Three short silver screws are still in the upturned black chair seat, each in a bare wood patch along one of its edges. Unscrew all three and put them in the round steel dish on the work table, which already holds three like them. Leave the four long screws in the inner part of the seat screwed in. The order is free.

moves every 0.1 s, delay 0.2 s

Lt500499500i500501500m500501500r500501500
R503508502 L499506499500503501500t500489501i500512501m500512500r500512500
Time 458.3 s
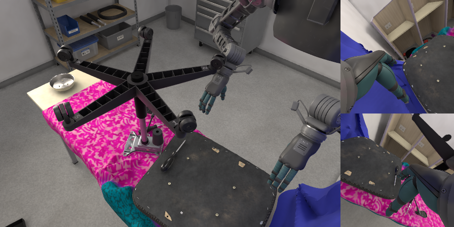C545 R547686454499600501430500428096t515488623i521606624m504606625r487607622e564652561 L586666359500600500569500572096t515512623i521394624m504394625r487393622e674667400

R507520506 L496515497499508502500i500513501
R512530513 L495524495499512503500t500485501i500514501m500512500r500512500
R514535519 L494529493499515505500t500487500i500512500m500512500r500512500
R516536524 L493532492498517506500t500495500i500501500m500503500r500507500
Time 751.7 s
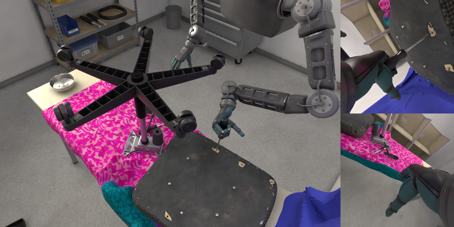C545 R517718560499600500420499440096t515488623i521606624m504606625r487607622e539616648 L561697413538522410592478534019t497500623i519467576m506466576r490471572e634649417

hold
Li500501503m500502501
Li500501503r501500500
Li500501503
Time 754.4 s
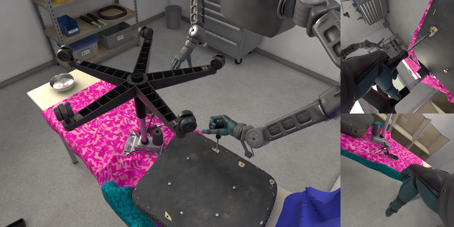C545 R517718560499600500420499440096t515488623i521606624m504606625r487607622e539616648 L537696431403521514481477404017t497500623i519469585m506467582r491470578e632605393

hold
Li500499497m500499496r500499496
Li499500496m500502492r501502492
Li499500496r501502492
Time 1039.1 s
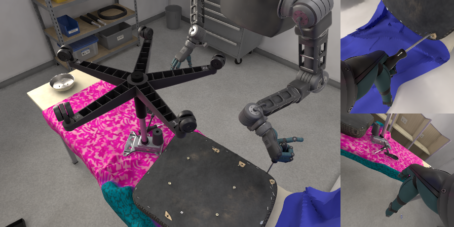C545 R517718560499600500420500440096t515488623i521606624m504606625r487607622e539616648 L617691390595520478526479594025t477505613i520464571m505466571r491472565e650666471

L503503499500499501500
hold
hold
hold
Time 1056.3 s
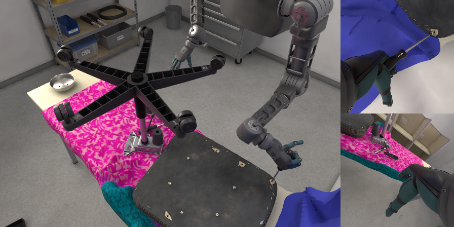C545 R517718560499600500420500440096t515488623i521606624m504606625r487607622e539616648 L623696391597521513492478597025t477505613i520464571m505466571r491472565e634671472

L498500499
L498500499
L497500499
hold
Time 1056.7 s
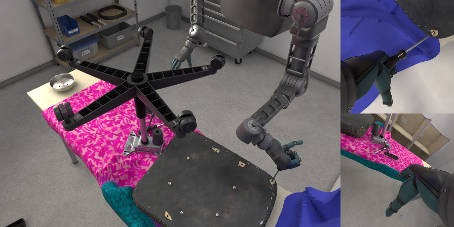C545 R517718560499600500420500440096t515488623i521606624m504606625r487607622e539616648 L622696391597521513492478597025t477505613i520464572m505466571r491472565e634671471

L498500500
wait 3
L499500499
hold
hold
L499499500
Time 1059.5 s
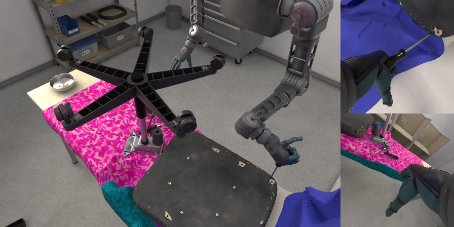C545 R517718560499600500420500440096t515488623i521606624m504606625r487607622e539616648 L619689391598520504500479598025t477505613i520464571m505466571r491472565e635670472

L478499508500518500500e517495504
L478499508500518500500e521494495
L478499507500518500500e523493489
L479499507500518500500e521493491
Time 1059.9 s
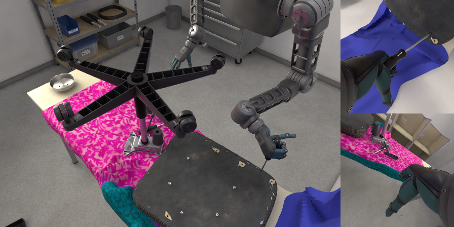C545 R517718561499600500420500440096t515488623i521606624m504606625r487607622e539616648 L609688393596520479525479594025t477505613i520464571m505466571r491472565e641669475

L479499508500518500500e517494497
L479500508500518500500e513495504
L478499508500518500500e512495504
L477500507501518500500
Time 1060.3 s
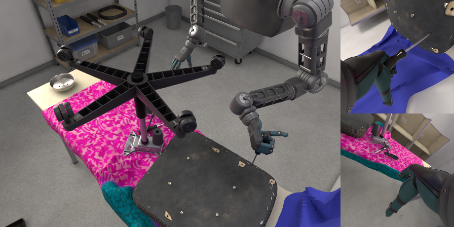C545 R517718560499600500420500440096t515488623i521606624m504606625r487607622e539616648 L599688395586520454550479584025t477505613i520464571m505466571r491472565e650666472

L476500508501518500500
L474501510501518501500
L471501511502519501500
L470502511503518501500
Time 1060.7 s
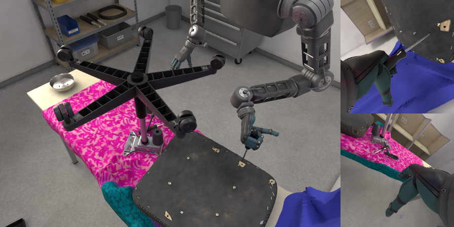C545 R517718560499600500420500440096t515488623i521606624m504606625r487607622e539616648 L589688397571521433570478568025t477505613i520464571m505466571r491472565e655664472

L469501511503518500500
L469502511503518501500
L469502511503518501500
L470502510503518501500
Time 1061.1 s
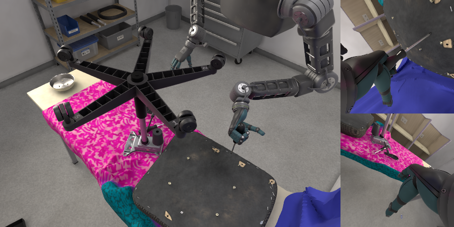C545 R517718560499600500420500440096t515488623i521606624m504606625r487607622e539616648 L574689401550524417586476545025t477505613i520464571m505466571r491472565e658663469

L471502508504518501500
L473506500508516500500
L478509492512513500500
L482510486514511500500
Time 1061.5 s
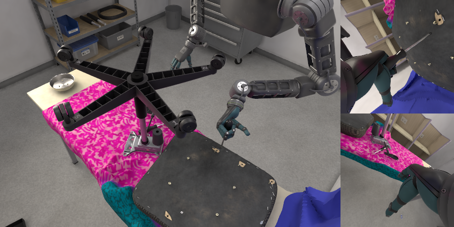C545 R517718560499600500420500440096t515488623i521606624m504606625r487607622e539616648 L561690405527530408595475520025t477505613i520464571m505466571r491472565e658662463

L485512483516509499500
L485512481516509499500
L484513481517509499500
L484513482517509499500
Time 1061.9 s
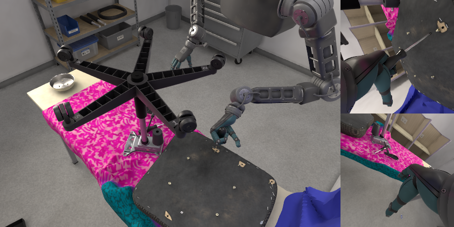C545 R517718560499600500420500440096t515488623i521606624m504606625r487607622e539616648 L552696399514548413596472500025t477505613i520464571m505466571r491472565e657661453

L484513484517508499500
L480514491517508499500
L475515499517509499500
L472514504516509500500
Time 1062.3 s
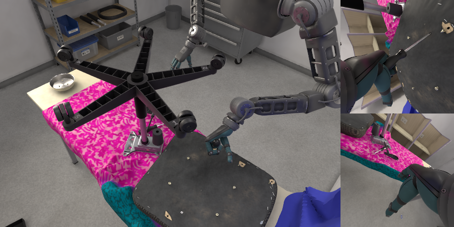C545 R517718560499600500420499440096t515488623i521606624m504606625r487607622e539616648 L545703392504567426594473481025t477505613i520464571m505466571r491472565e653657439

L470515507516509500500
L470517509517509499500
L470517508517508499500
L470517508517508499500
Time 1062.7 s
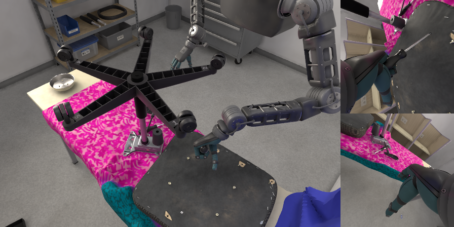C545 R517718560499600500420499440096t515488623i521606624m504606625r487607622e539616648 L532710395496583444590479463025t477505613i520464571m505466571r491472565e643656429

L468516509516509499500
L464515510515509500500
L461516511514507500500
L457516515510504499500
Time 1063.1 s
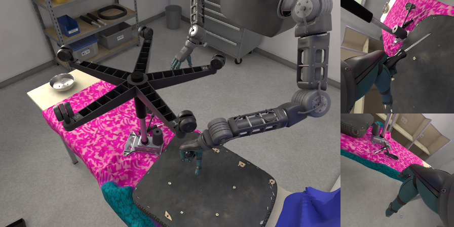C545 R517718560499600500420499440096t515488623i521606624m504606625r487607622e539616648 L519718399492594466584488448025t477505613i520464571m505466571r491472565e628656424

L456513518504502500500
L467515514501501500500
L482517507
L494512502
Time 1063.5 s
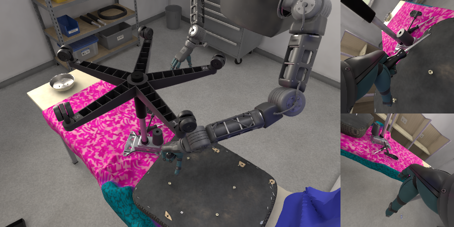C545 R517718560499600500420499440096t515488623i521606624m504606625r487607622e539616648 L500725406490597478581495442025t477505613i520464571m505466571r491472565e607656426

hold
hold
hold
hold
Lt521498509i500502512m500499516r500499516
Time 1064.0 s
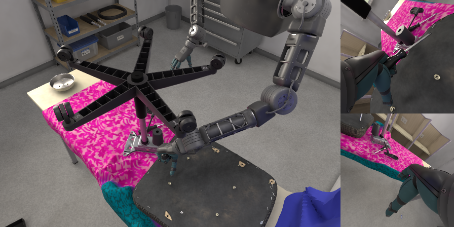C545 R517718560499600500420499440096t515488623i521606624m504606625r487607622e539616648 L498729407491597478581494442025t477505613i520464571m505466571r491472565e600656429

L500499500t538487511i501490540m499475551r497471553
Li501468552m499468551r496462554
Li501463539m499469535
Lt506494501
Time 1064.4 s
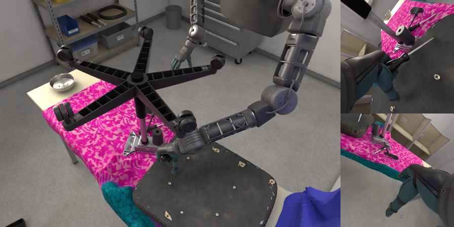C545 R517718560499600500420500440096t515488623i521606624m504606625r487607622e539616648 L498729407491597478581494442023t503500623i520463598m505459605r490464601e600656429

Lt502499500
Lt501501501i500504500m500501500
Lt501491500i500511498m500505498
Lt501477498i500518496m500508497
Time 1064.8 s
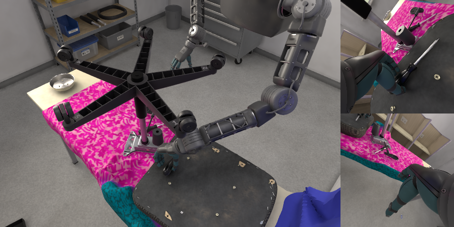C545 R517718560499600500420500440096t515488623i521606624m504606625r487607622e539616648 L498729407491597478581494442044t515492625i521430625m504435625r487435622e600656429

Lt500499499i500500501m500499500
Lt500493499i500503501m500504501r500505500
Lt501484497i499510498m500508499r500510500
Lt502471493i499513495m500505498r500499500
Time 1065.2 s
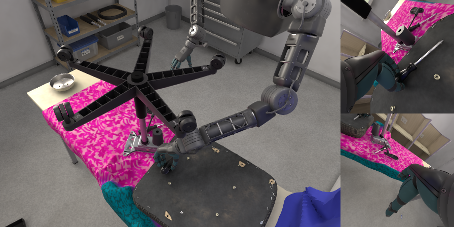C545 R517718560499600500420500440096t515488623i521606624m504606625r487607622e539616648 L498729407491597478581494442031t515484625i521439625m504438624r487435622e600656429

Lt502474493i499515494m500511496r500508500
Lt501476494i500516495m500512496r500509500
Lt501481496i500516495
Lt500482496i500514496m501511496r501504498
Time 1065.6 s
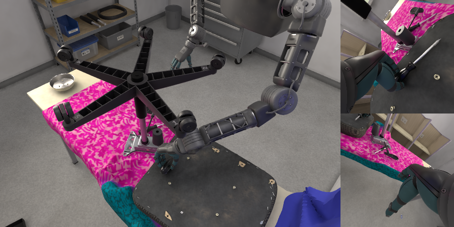C545 R517718560499600500420500440096t515488623i521606624m504606625r487607622e539616648 L498729407491597478581494442025t516480624i520440625m504440625r487441622e600656429

Lt498487498i499509498m501507498r501503499
L501499503504500497500t497490499i500506499m501505499
L502499505507500495500t497492499i500504499r500499500
L501501505506500497500t497493499r500501499
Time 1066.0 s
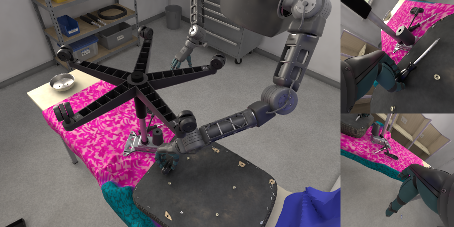C545 R517718560499600500420500440096t515488623i521606624m504606625r487607622e539616648 L498729407491597478581494442026t517484624i521442626m504443626r487446622e600656429

L502503504t497494499i500502499m500504498
L502503503t498495499r500501500
Lt500495500
L501502501500500499500i500501500m500503499
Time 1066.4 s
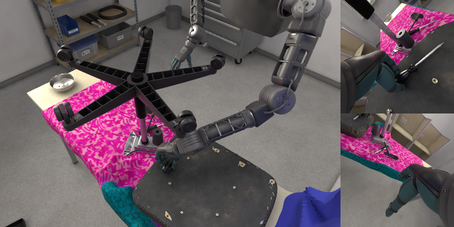C545 R517718560499600500420499440096t515488623i521606624m504606625r487607622e539616648 L498729409495599485581495441027t514486624i521443625m504444626r487446622e598655429

Lt501495500
hold
Lt501497500i500500499m500502500
Lt500499500i500500499m500501500
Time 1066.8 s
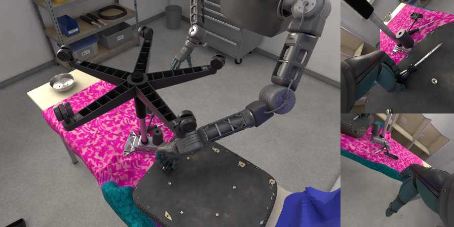C545 R517718560499600500420499440096t515488623i521606624m504606625r487607622e539616648 L498729409495599485581495441027t514486624i521443626m503444626r487446622e598655429

Lt500501500i500499500m500499500r500499500
Lt500503500i500497501m500496500r500496500
Lt500505500i500495501m500494500r500495500
Lt500511499i500475499m500477499r500476500
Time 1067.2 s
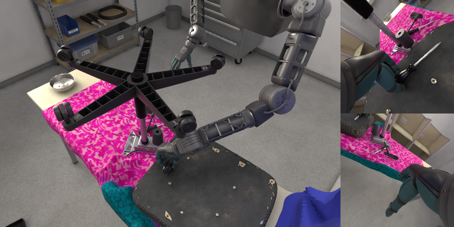C545 R517718560499600500420499440096t515488623i521606624m504606625r487607622e539616648 L499730409496599485581495441029t515487625i521443625m503443626r487445622e598655429

Lt500505500i500472499r500478499
Lt500498500i499473498m501485499r501483499
Lt500491500i499483498r500493499
Lr500498500
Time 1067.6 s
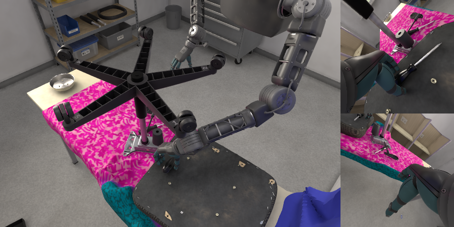C545 R517718560499600500420499440096t515488623i521606624m504606625r487607622e539616648 L499729409495599485581495441058t514495624i521421625m503423625r487424622e598655429

Li500497500
Li501505501
Li501509502
Li501511502
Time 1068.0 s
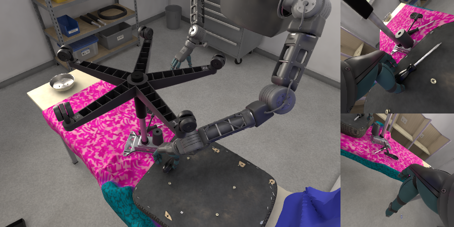C545 R517718560499600500420499440096t515488623i521606624m504606625r487607622e539616648 L499730409496599485581495441056t515487624i520410623m504421625r487420622e598655429

Li500510502
Li500508501
L502497500501500500500i500506500
L504488500503500502500i500505500
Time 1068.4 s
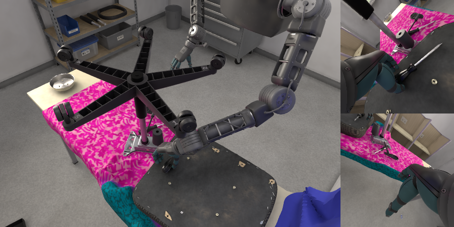C545 R517718560499600500420499440096t515488623i521606624m504606625r487607622e539616648 L498729409495599485581495441051t515486624i521420626m504421625r487420622e598655429

L504481500506499504500i500500499
L505483500511498506500i500497500
L506488500514497507500
L508491500515497508500
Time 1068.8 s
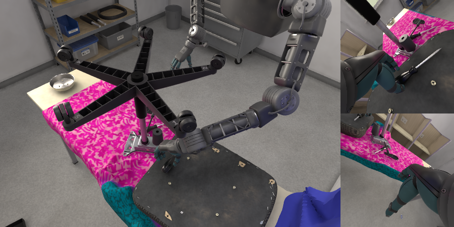C545 R517718560499600500420500440096t515488623i521606624m504606625r487607622e539616648 L500724410491599491581502442048t515486624i521424625m504421625r487420622e602656428

L514492502513497507500i500499500
L529494505507497503500
L542496508503496500500
L548498509500496498500
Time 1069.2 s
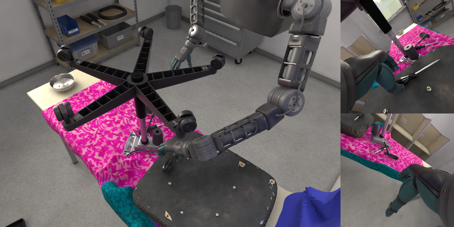C545 R517718560499600500420499440096t515488623i521606624m504606625r487607622e539616648 L504720411481598510583521448050t515486624i521421626m504421625r487420622e607658428

L545499508499497497500
L535499506499498497500
L523500504499498498500
L510500502
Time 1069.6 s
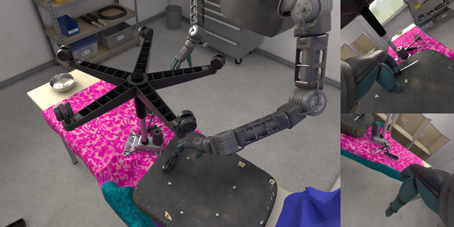C545 R517718560499600500420500440096t515488623i521606624m504606625r487607622e539616648 L522719414483598509586519452050t515486624i521421625m504421625r487420622e628660430

L503500501
hold
hold
Li500499500
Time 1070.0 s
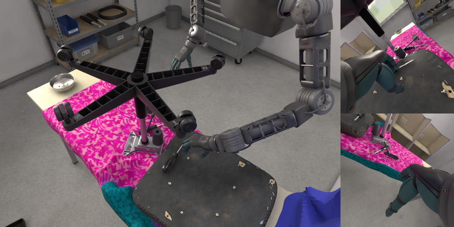C545 R517718560499600500420500440096t515488623i521606624m504606625r487607622e539616648 L528718415484598508587517454050t515486624i521421625m504421625r487420622e635659431

Lt500504501i499494501m500508497r500504499
Lt500513501i497484501m500525483r501521490
Lt500521500i495478499m501534463r502536472
Lt501521498i495481497m502525457r502534454
Li497489497m501510471r502519456
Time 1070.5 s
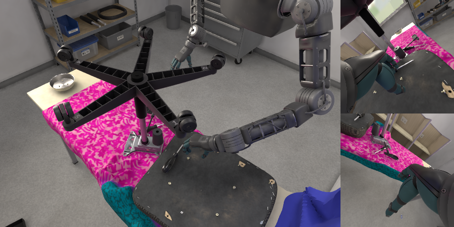C545 R517718560499600500420500440096t515488623i521606624m504606625r487607622e539616648 L528719415485599508587517454055t514494625i519410627m504438615r488433617e635659431

Lm501503488r501505472
Lt500503499m500501494r500499490
Li500499500m500501495r500499497
Lm500500496
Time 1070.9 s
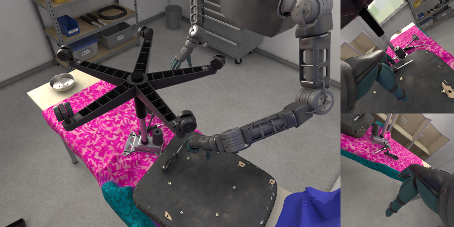C545 R517718560499600500420500440096t515488623i521606624m504606625r487607622e539616648 L528719415485599508587517454070t515511623i515395624m506456579r490460568e635659431

Lr500500499
Lt500496501i500502501
L509503502500502500500t500484501i500512502
L521506506499505499500t500483499
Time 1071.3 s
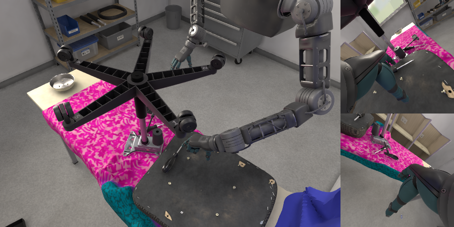C545 R517718560499600500420500440096t515488623i521606624m504606625r487607622e539616648 L528719415485599508587517454072t515512623i515394624m506457575r490459567e635659431

L533510509499507497500t500486496i500513500
L539511511499509497500t500489489i500511492
L541513513498509497500t501489484i500511487
L541514514498509497500t501490487i501511484
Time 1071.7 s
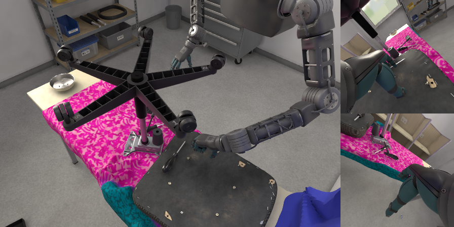C545 R517718560499600500420500440096t515488623i521606624m504606625r487607622e539616648 L538721418488599508583515447046t515494621i515409625m506457574r490460566e641658431

L534513512499507497500t501487492i501510489
L525510509499505498500t501490497i501510494
L514506506t501493499i501510498
L506503503500501499500t501494500i501505500
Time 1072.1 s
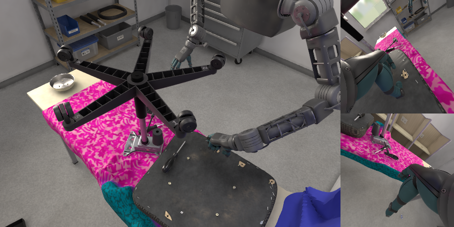C545 R517718560499600500420500440096t515488623i521606624m504606625r487607622e539616648 L553726423492599507578510438027t516482607i516423609m506457574r490460566e652654432

Li500505500
Lt499504499i500502499
Lt499505500i500501500
Lt500499500i500502500
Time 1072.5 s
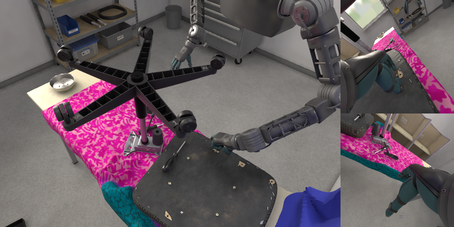C545 R517718560499600500420499440096t515488623i521606624m504606625r487607622e539616648 L556728425493600506576509436013t518472607i517432608m506457574r490460566e654653432

Lt500497500
Lt501496500
Lt501497499i501504499m500500499r500500499
Lt501500500i500501500m500499500r501500500
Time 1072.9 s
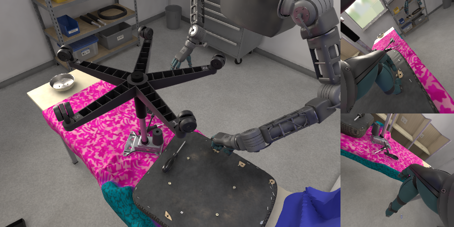C545 R517718560499600500420499440096t515488623i521606624m504606625r487607622e539616648 L557728425493600506576509436013t517474606i517434608m506457574r490460566e654653432

Lt500498499i500503499r500500499
L493507501t499500500i500499500m500500501r500501500
L485516503t500499500i500499500
L485515504r500500501
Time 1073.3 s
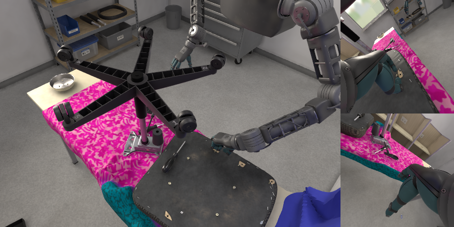C545 R517718560499600500420500440096t515488623i521606624m504606625r487607622e539616648 L557728425493600506576509436011t518472606i518436607m506456574r490460566e654653432

L493507502
hold
hold
hold
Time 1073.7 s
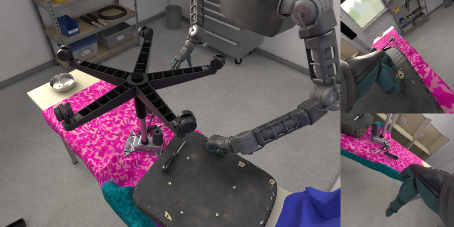C545 R517718560499600500420500440096t515488623i521606624m504606625r487607622e539616648 L552733426493600506576509436010t518471606i518435607m506457575r490460566e649656433

hold
L500501500
hold
hold
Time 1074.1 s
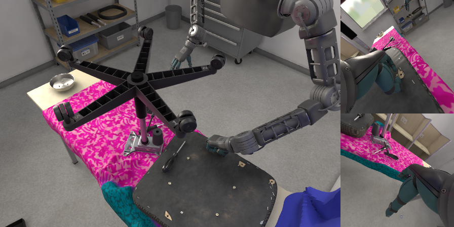C545 R517718560499600500420500440096t515488623i521606624m504606625r487607622e539616648 L552733426493600506576509436010t518471606i518435607m506457575r490460567e649656433

L500501500
hold
hold
hold
L500501500
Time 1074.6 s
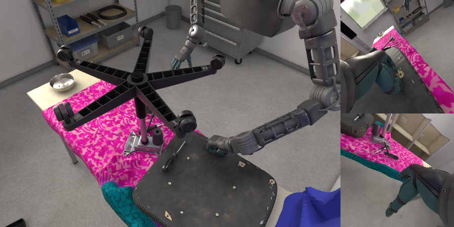C545 R517718560499600500420500440096t515488623i521606624m504606625r487607622e539616648 L552733426493600506576509436010t518471606i518435607m506457575r490460567e648656434

L500502500
hold
L500501500
L500501500
hold
Lt499501501
hold
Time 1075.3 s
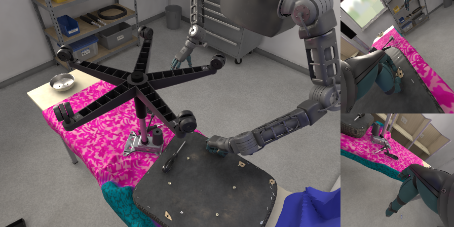C545 R517718560499600500420500440096t515488623i521606624m504606625r487607622e539616648 L552734426493600506576509436010t518471606i518435607m506457575r490460567e648657434

Lt499499501i500502500
Lt500496500i500505500
hold
Lt500496500i500505500
L499501501i501505500
Li501505500
Lt500503500i501505500
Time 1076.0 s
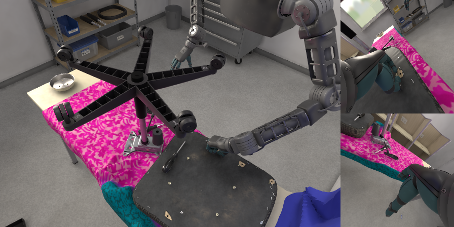C545 R517718560499600500420499440096t515488623i521606624m504606625r487607622e539616648 L552734426493600506576509436005t518468606i518439608m506457574r490460567e648657434

Li500505500
Li500505500
Lt500500501i500500499
L501501500t500497500i500502498m500500498r500500498
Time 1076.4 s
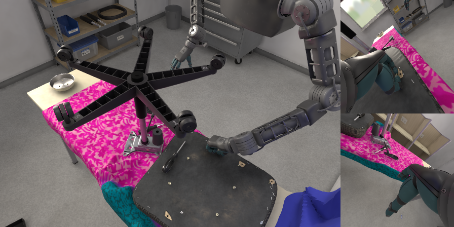C545 R517718560499600500420499440096t515488623i521606624m504606625r487607622e539616648 L552734426493600506576509436001t517467606i519444608m506457574r490460567e648657434

Lt501496499m500500497r500500497
Li501503499
Lt500497499m500500497r500500497
L500501500t500498500i501504499m500500497r500500497
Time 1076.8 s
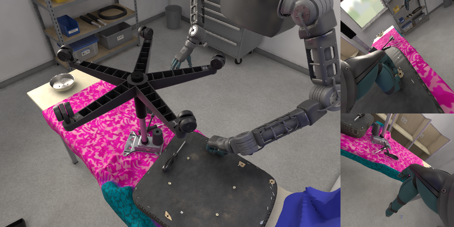C545 R517718560499600500420500440096t515488623i521606624m504606625r487607622e539616648 L552734426493600506576509436000t517466605i519446607m506457573r490460565e648657434

Lm500500497
Lm500500497r500500497
hold
Lm500500497r500499497
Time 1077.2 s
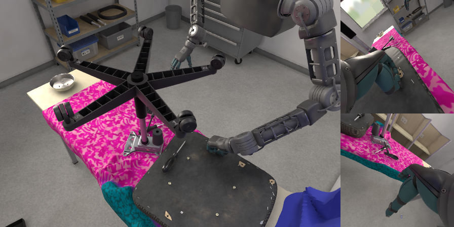C545 R517718560499600500420500440096t515488623i521606624m504606625r487607622e539616648 L552734426493600506576509436000t518465606i520447607m506457569r490460561e648657434

L500502500
hold
L500501500m500499498r500499499
hold
